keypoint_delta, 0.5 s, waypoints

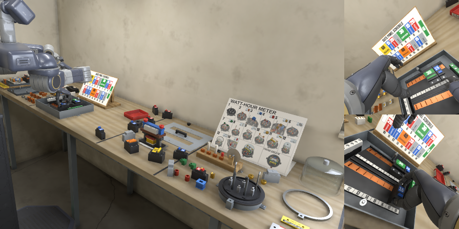R -681 591 1649, -2 100 3, 64 -1 77, 39, tips 15 16 124, 24 70 125, 6 70 125, -10 43 56, -22 42 51. L -702 463 1792, 0 100 0, -62 0 -79, 80, tips 15 1 124, 24 -94 126, 6 -94 126, -10 -40 66, -22 -39 60. Base. Camera 658, 3 34 94, 100 -9 0

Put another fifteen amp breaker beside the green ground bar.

R499502502513499506494500485t501521496i499490498m499490497r500500500l500500500 L500501502501500504498500495t500500500i500500500m500500500r500500500l500500500 B500500500
